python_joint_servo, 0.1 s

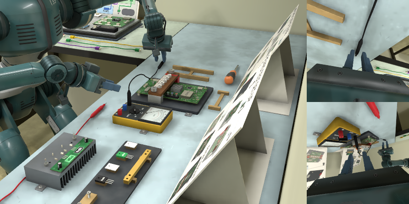R joints 78 49 -86 118 -90 28 -11, 435 2 912, 23 85 -48, -97 26 1, 28. L joints 111 81 -122 127 74 -106 157, 298 433 839, -19 46 -87, -93 -38 0, 22. Torso joints 291. Base. Camera 1192 -788 1413, -54 71 -46, 80 61 0
right.servo_j([1.355, 0.849, -1.504, 2.068, -1.566, 0.494, -0.194])
right.gripper.move(0.028)
left.servo_j([1.930, 1.408, -2.130, 2.210, 1.292, -1.857, 2.743])
left.gripper.move(0.022)
torso.move(0.291)
base.move(0.000, 0.000, 0.000)

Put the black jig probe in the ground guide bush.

left.servo_j([1.919, 1.418, -2.137, 2.209, 1.276, -1.845, 2.737])
